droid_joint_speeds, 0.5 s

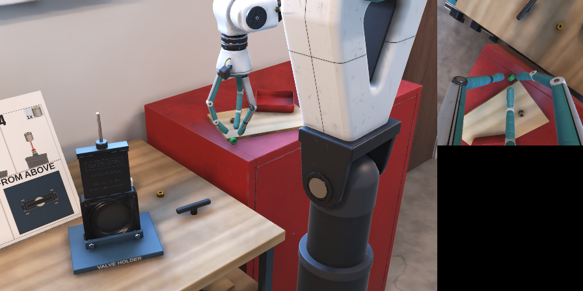R joints 64 56 -86 127 68 -85 72, 440 -201 145, -1 0 -100, 100 1 -1, 27, tips 0 -20 199, 18 10 199, -17 10 199. Torso joints 499. Camera -363 602 691, 65 -61 -46, -69 -73 -1

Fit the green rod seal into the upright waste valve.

[-0.08, 0.00, 0.05, -0.01, -0.06, 0.00, 0.54, 0.84, 0.000, 0.000, 0.000, 0.000, 0.000, 0.000, 0.000, 0.000, 0.000, 0.000]
